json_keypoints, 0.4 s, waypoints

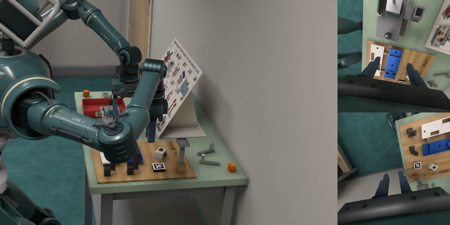R 368 -302 190, 0 -1 -100, 28 96 -1, 26. L 423 -6 128, -2 1 -100, 97 -26 -2, 72. Base. Camera -293 -1592 930, 44 80 -41, 89 -46 7
{"right": {"points": [367.9, -301.3, 310.4, 361.5, -324.3, 190.6, 374.3, -279.7, 190.3]}, "left": {"points": [425.4, -6.2, 248.4, 467.8, -17.4, 127.7, 379.1, 6.2, 129.2]}, "base": [0.0, 0.0, 0.000]}

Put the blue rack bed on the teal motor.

{"right": {"points": [368.1, -301.2, 310.4, 361.7, -324.1, 190.5, 374.5, -279.6, 190.2]}, "left": {"points": [418.3, -69.2, 182.7, 460.8, -81.5, 62.1, 372.1, -58.1, 63.3]}, "base": [0.0, -0.1, 0.000]}
